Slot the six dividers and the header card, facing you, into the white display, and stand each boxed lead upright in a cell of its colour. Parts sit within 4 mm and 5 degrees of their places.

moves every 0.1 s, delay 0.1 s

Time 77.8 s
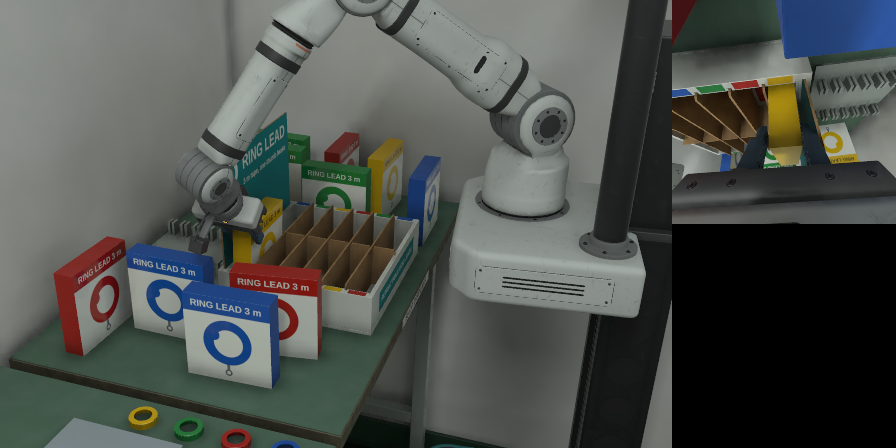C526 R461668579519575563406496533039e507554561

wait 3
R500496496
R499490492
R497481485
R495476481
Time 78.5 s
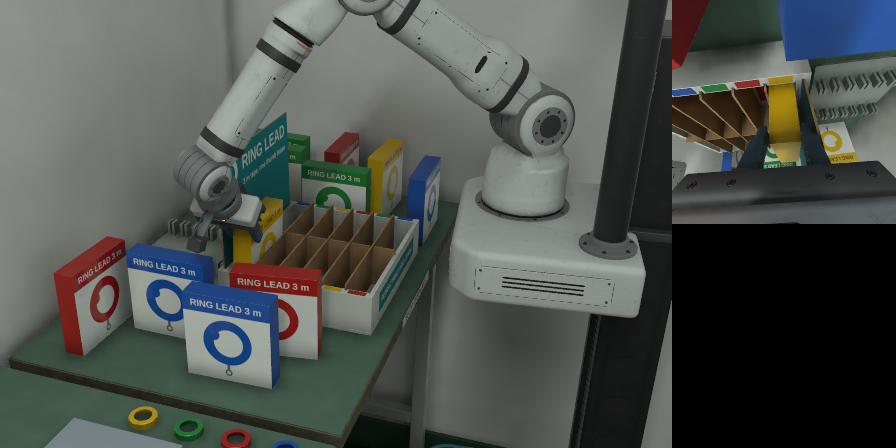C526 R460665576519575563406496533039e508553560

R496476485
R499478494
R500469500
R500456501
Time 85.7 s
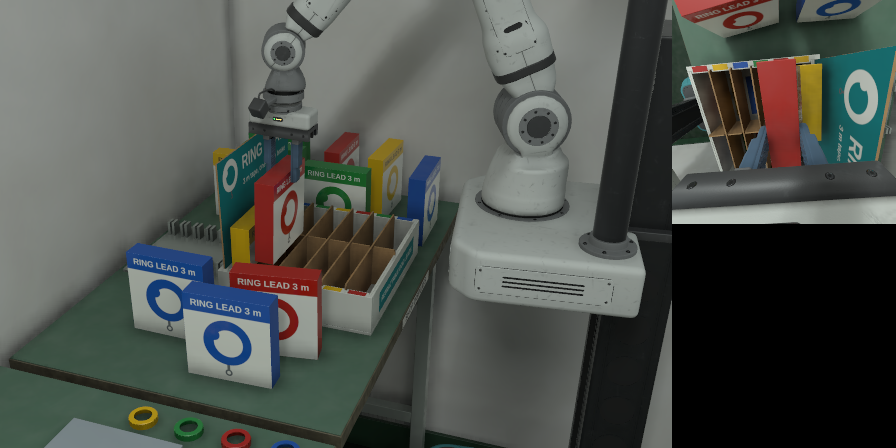C526 R477645588498600502406497533035e545521586

hold
hold
hold
hold
R500503500
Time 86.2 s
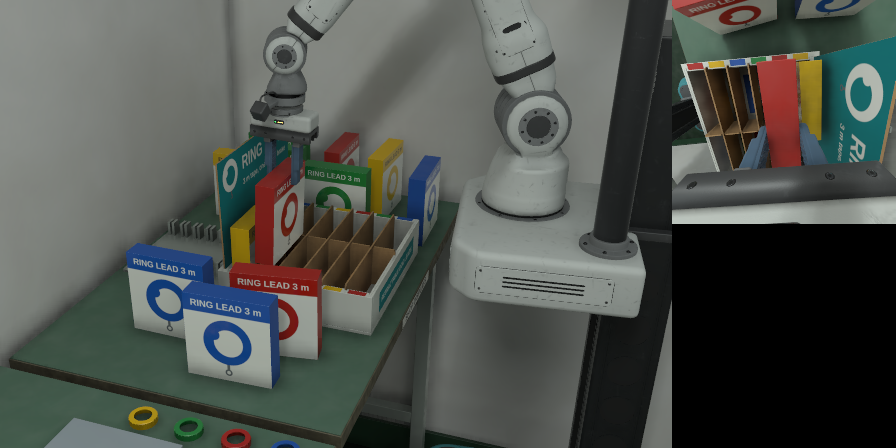C526 R477646589497600502406496533035e544522587

R500509500
R500518501
R499525501
R499532501
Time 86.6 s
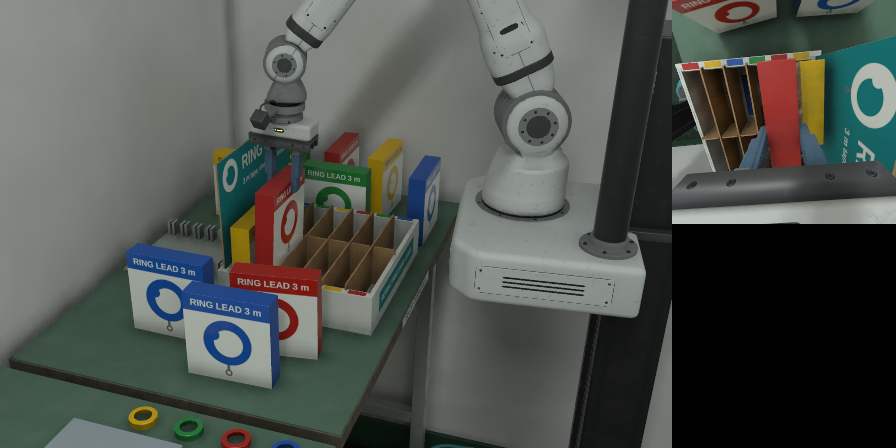C526 R477652589497600502406496533035e539524587

R499534501
R500531500
R500525500
R500516500
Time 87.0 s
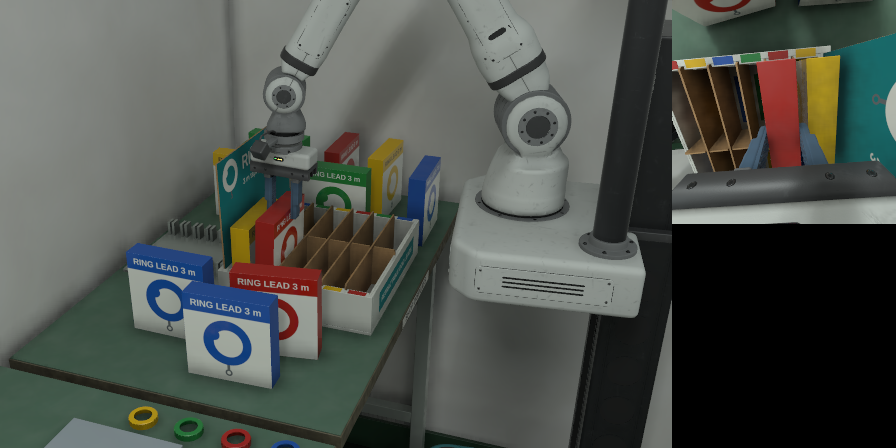C526 R477665589497600502406496533035e529529587

R500510500500500500510
R501503500500500500506
hold
hold
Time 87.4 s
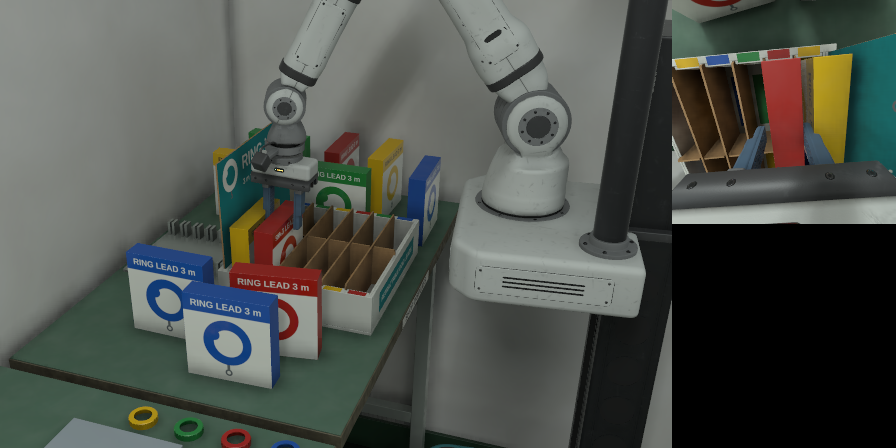C526 R477668589497600502406496533043e527531587

hold
hold
R500494500
R500487500
R500475500
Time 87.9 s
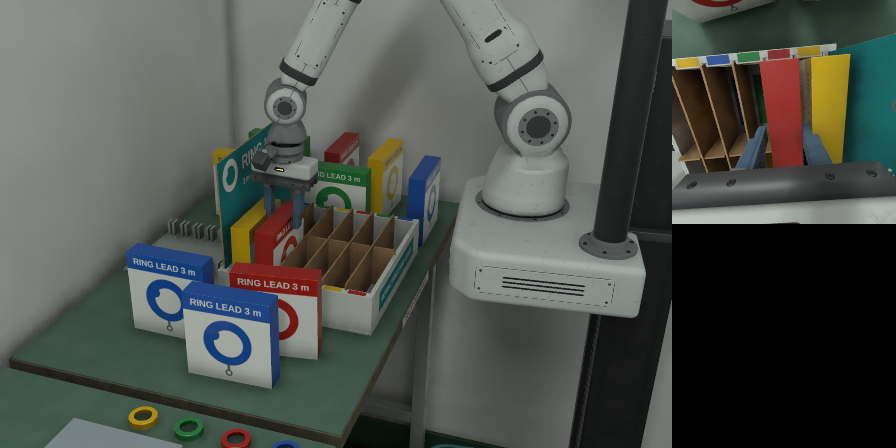C526 R477666590497600502406496533041e529529587

R500467497501502500513
R501467488504508499500
R501474476507515497500
R497486460510525493500
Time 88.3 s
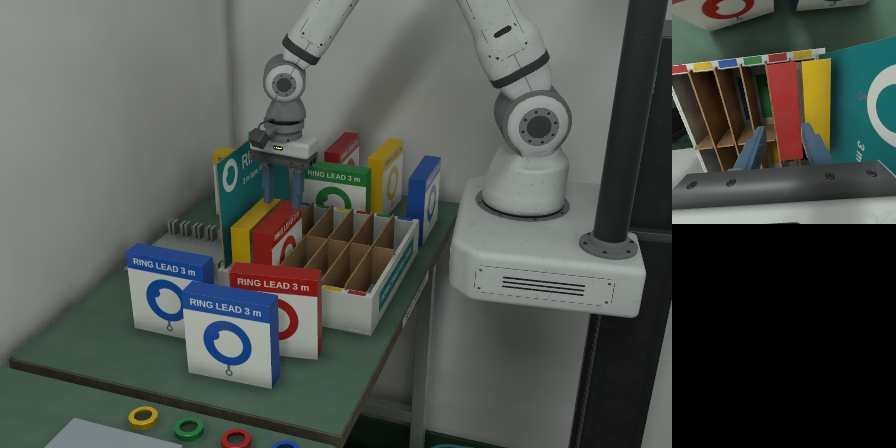C526 R477654587498600505408496539053e537525584

R492495449512533491500
R486503443513538488500
R481507442512539487500
R476509444510539485500
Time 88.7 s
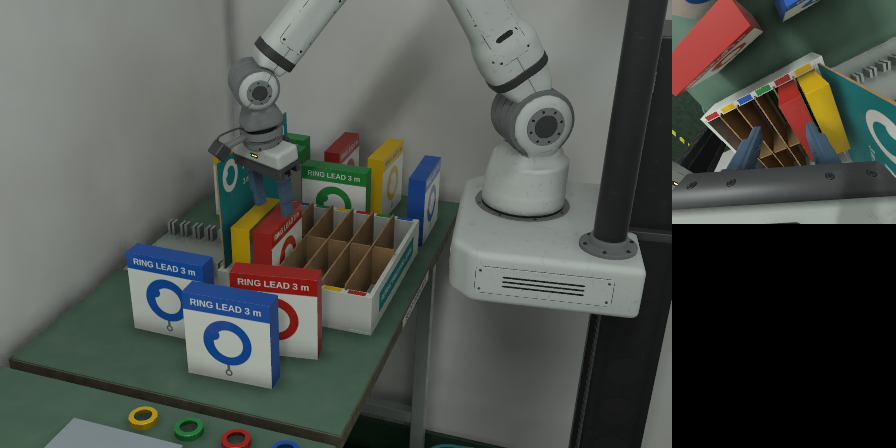C526 R473652570514597517429498571054e529530574

R473509445508539484500
R471509445506539483500
R470508445503539483500
R471508445500538483500
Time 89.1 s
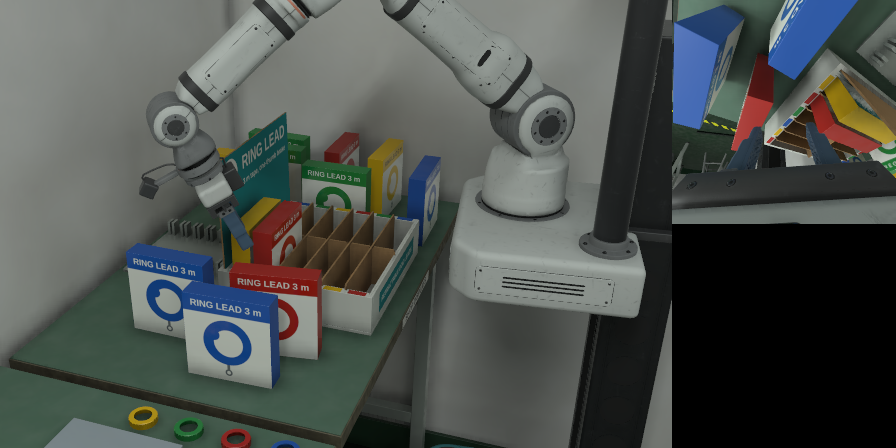C526 R461655548544589513475498597054e508551563

R473508448499536484500
R480506459498527488500
R487504473497518492500
R494501487498510496500
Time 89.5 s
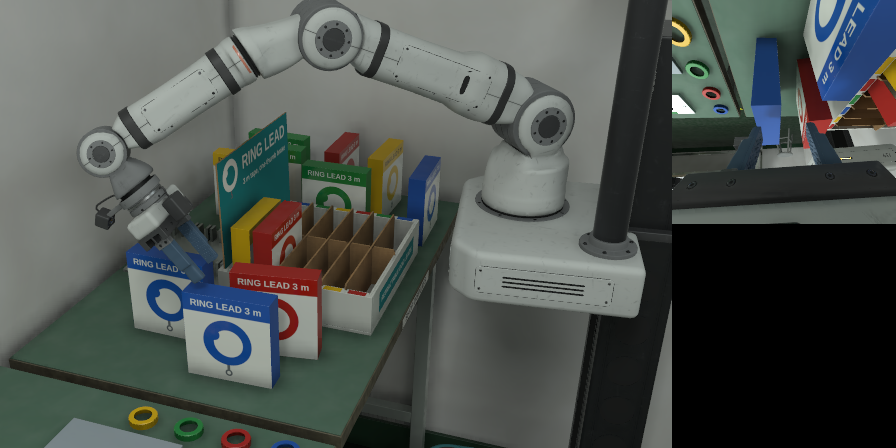C526 R449658526563577486524498597054e493578559

R497500497499504499500
R499500500
hold
hold
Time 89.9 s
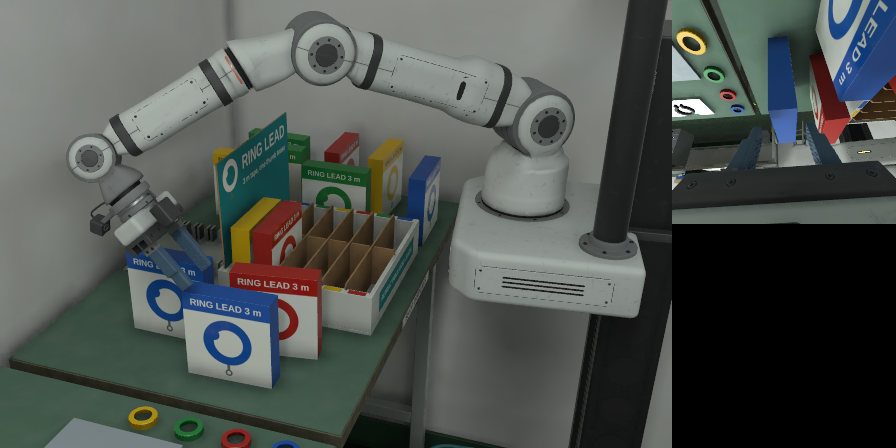C526 R447659525563575482529499596054e493579559

R500506500
R500514500
R500521501
R500524501500501500500
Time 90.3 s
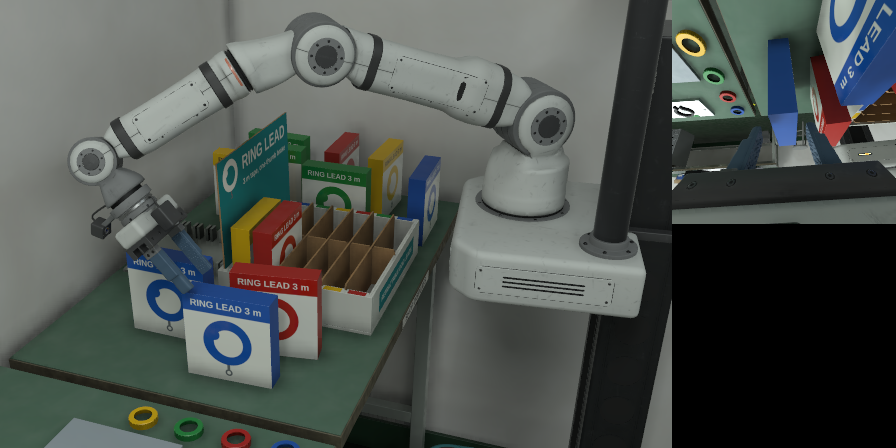C526 R448661525563575481529499596054e492580559

R500521500
R500514500
R500506500
R500502500
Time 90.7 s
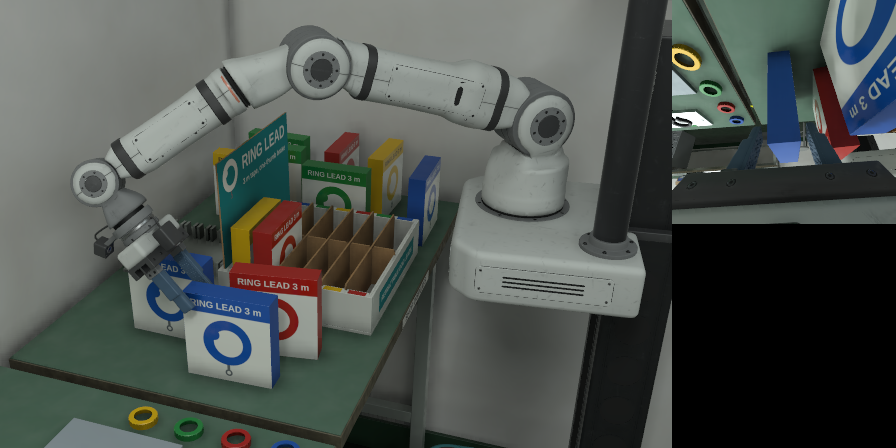C526 R447669525563575481530499595054e491585559

hold
R500500500500500500475
hold
hold
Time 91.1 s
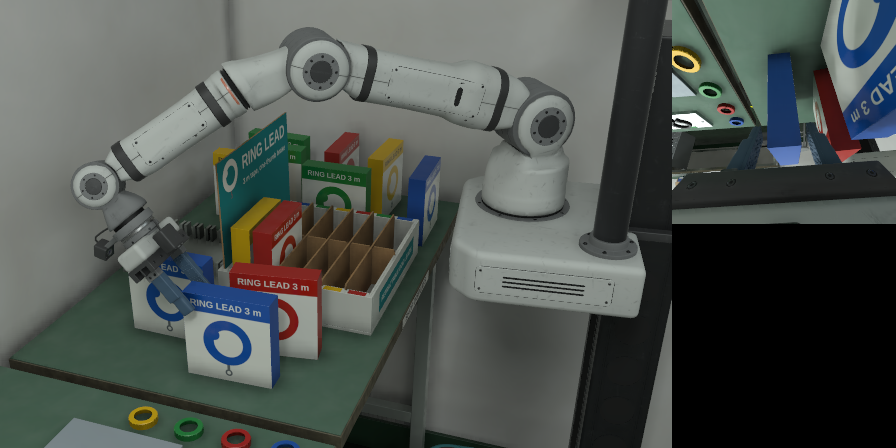C526 R447670525563575481530499595048e490585559

hold
hold
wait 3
R500490500
R500478500
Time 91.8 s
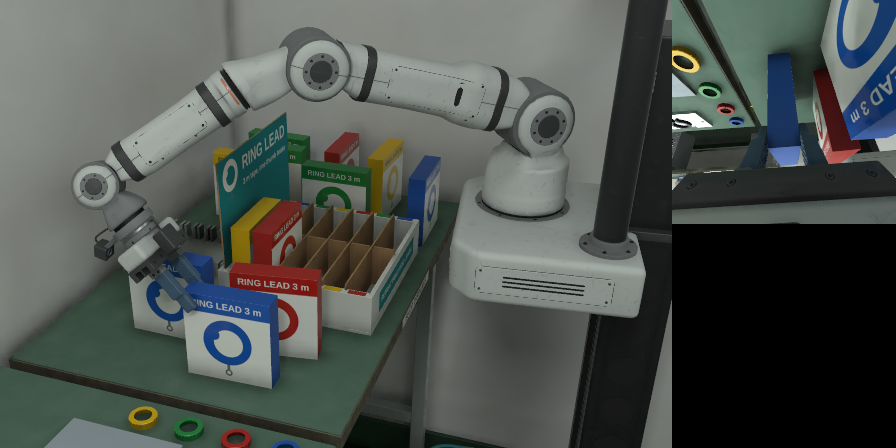C526 R447670525563575481530499595035e490585559

R500458499
R501443500
R501433500
R502432503499501499500
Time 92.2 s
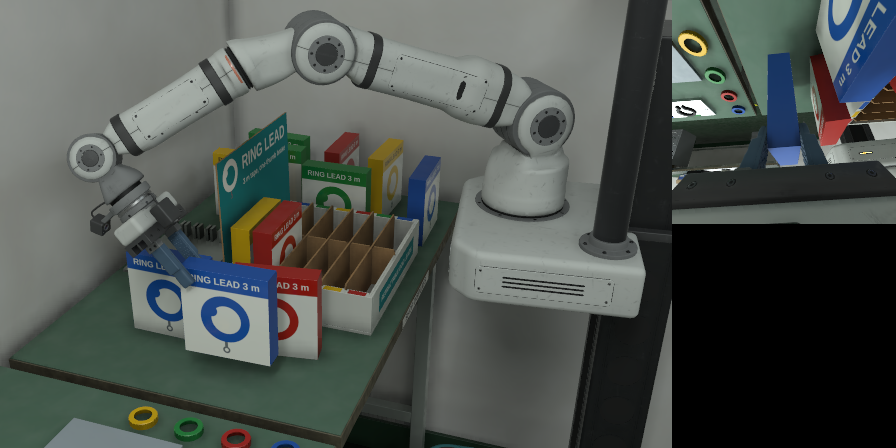C526 R447652525563576481530499595035e495574560

R504439512499505499500
R508450525499510500500
R514464542499517500500
R519474553499522500500
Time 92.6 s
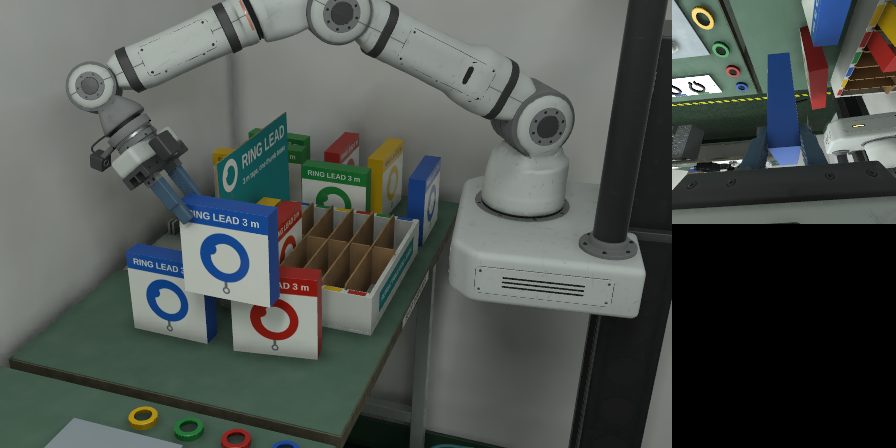C526 R450630531560576474539500592035e503556569

R522480559499524500500
R523481560500524500500
R524482560500525500500
R524482561499525500500
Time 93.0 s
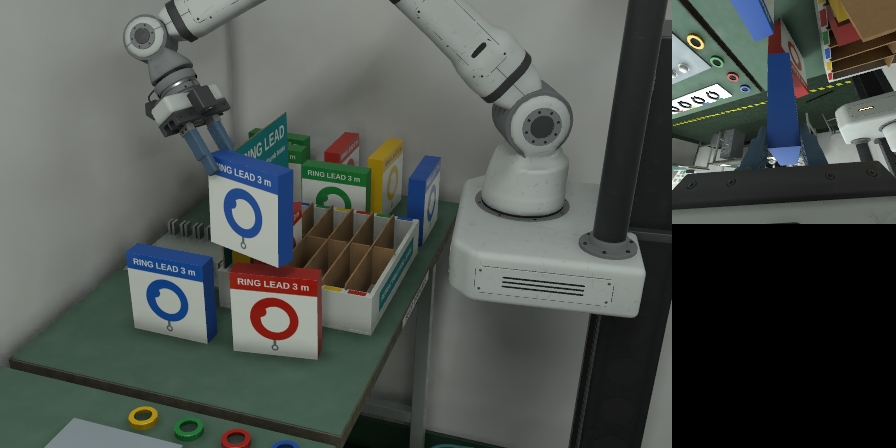C526 R460622554548576455568502574035e518537585

R524484561499525500500
R523487562500525500500
R522492562500525500500
R520496564499525500500
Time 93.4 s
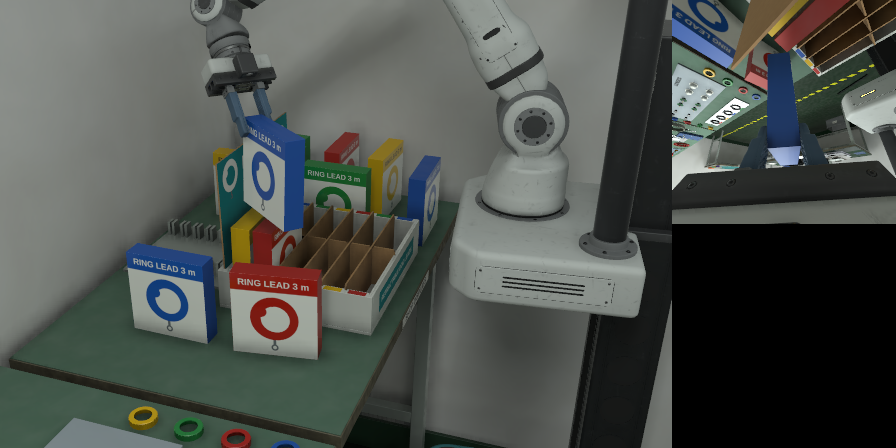C526 R471617578528576441589503545035e536526597

R518499566499526501500
R516500567500526501500
R514501567500526501500
R511502568500525500500
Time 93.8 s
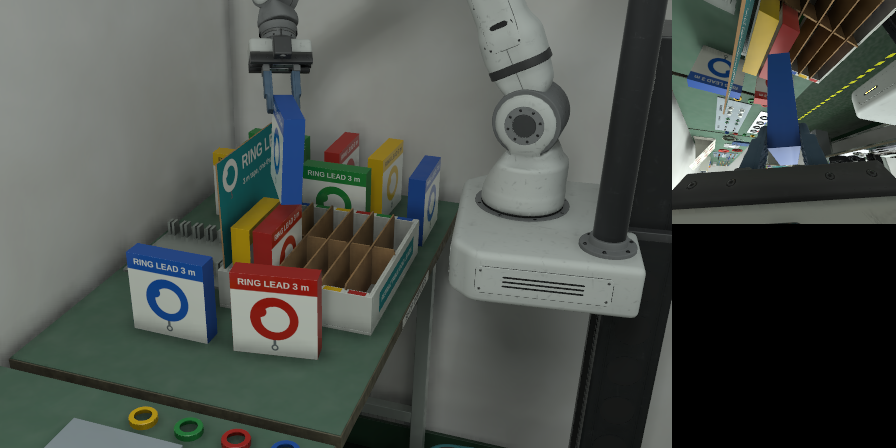C526 R479616603503575434599505510035e548522606

R506504569500525500500
R502506566500524501500
R500512554500519501500
R498519538500513500500
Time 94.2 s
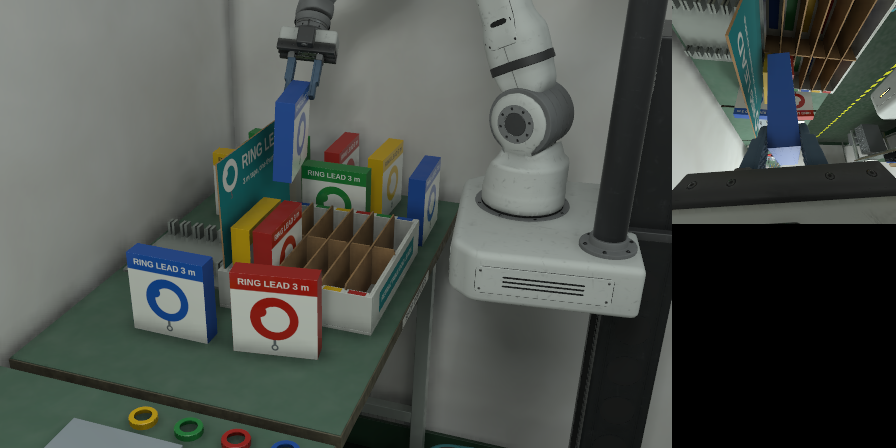C526 R483618627482575437598506479035e552523613

R497528520500507500500
R498533508
R500536501
R500536500
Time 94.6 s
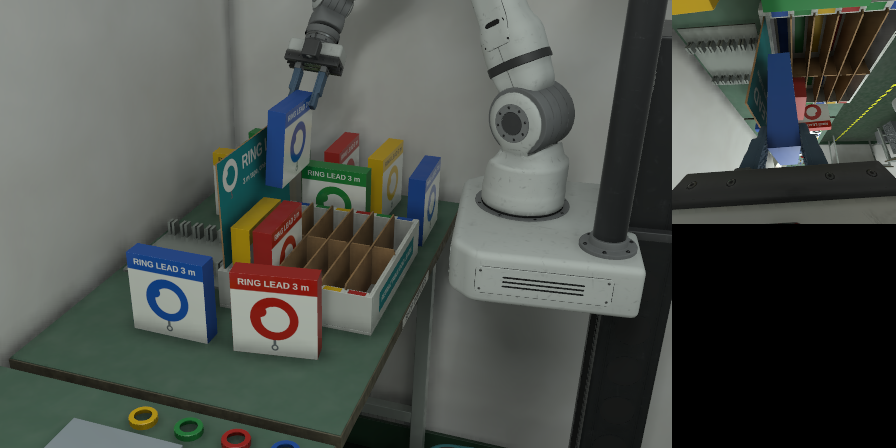C526 R483630637474575439594506467035e547528622

R500536500
R500533500
R501525499
R500515500
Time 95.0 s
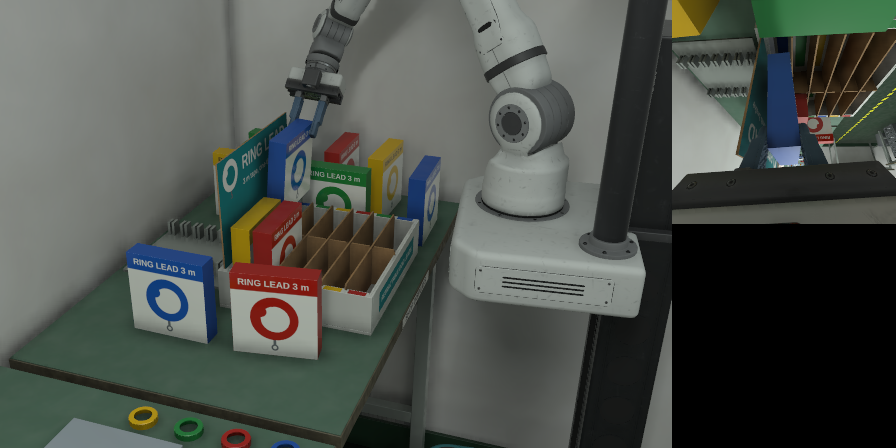C526 R483642637474575439594506467035e543532627

R500507500
hold
hold
hold
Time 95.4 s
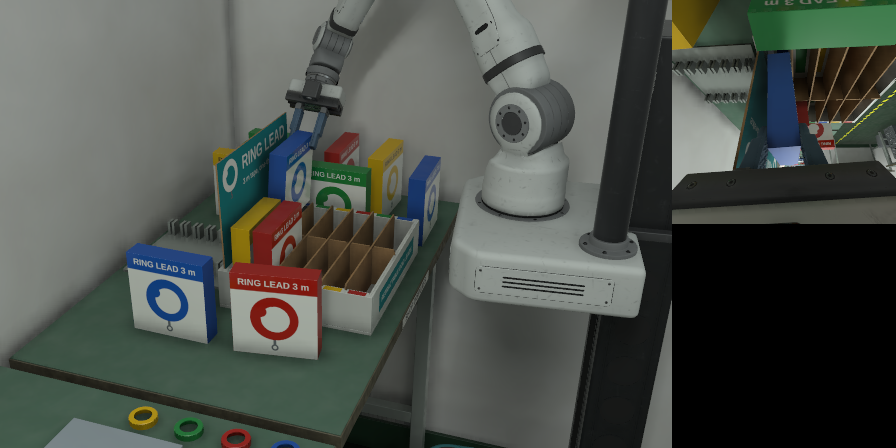C526 R483647637474575439594506467035e541534629

hold
R500503500
R500509501
R500518501
R499525501
R499531500499500499500
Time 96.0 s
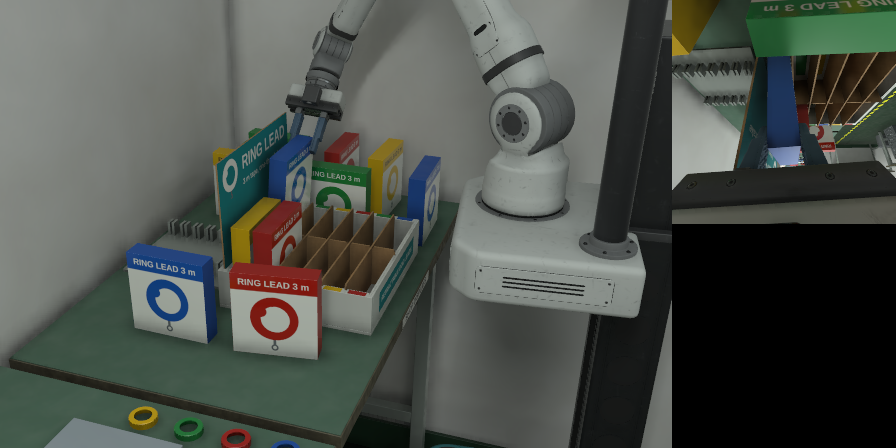C526 R483652637474575439594506467035e538537632

R498534500
R498531500499500498500
R499525499
R500516499
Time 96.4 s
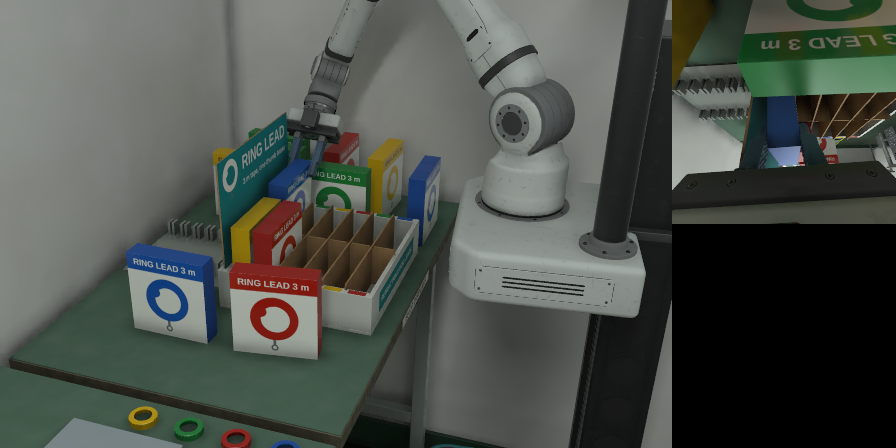C526 R482665637476575439594504467035e532544637

R500509499500500500510
R500503500500500500504
hold
hold
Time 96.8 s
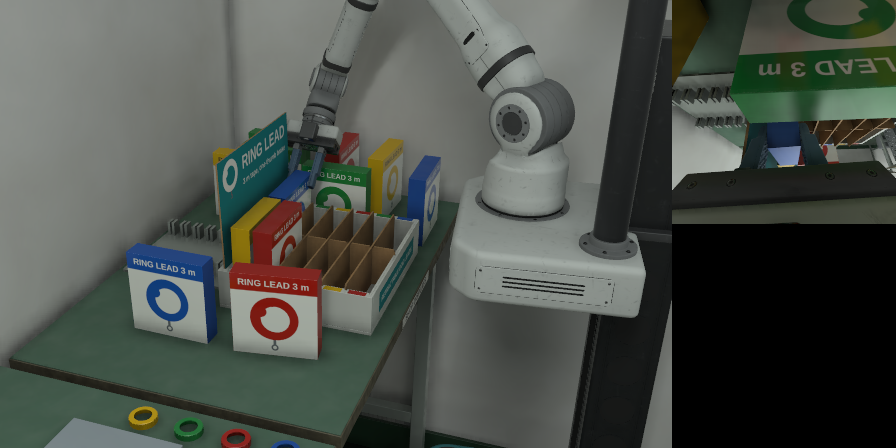C526 R482668637476575439594504467035e531546638

R500500500
hold
hold
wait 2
R502495504
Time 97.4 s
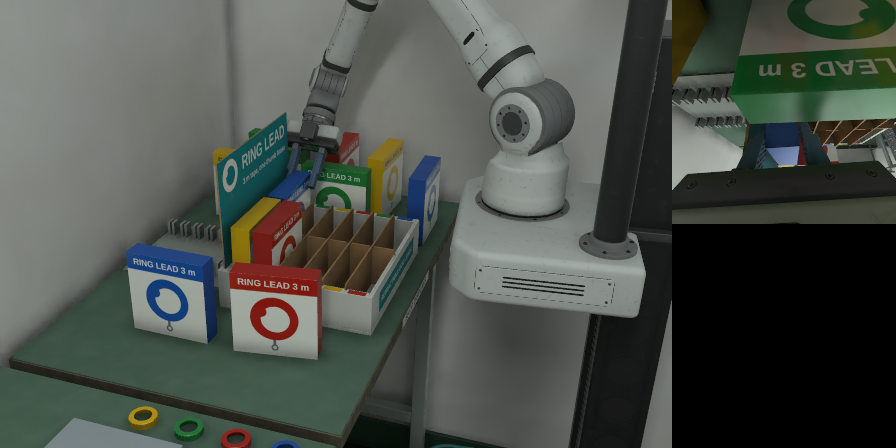C526 R482668637476575439594504467039e531546638

R503490508
R505481515
R507476518
R505475514
